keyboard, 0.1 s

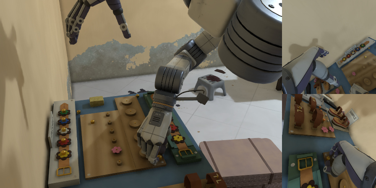R 42 544 616, 0 100 0, -45 0 -89, 11, tips 18 28 107, 18 66 108, 6 43 74, -10 40 66, -21 40 60. L -93 191 625, 0 100 0, 99 0 14, 96, tips 15 12 123, 21 -106 124, 4 -106 125, -13 -107 122, -28 -104 102. Base. Camera 546, -1 48 88, 100 1 0

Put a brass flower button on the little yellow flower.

R> f1
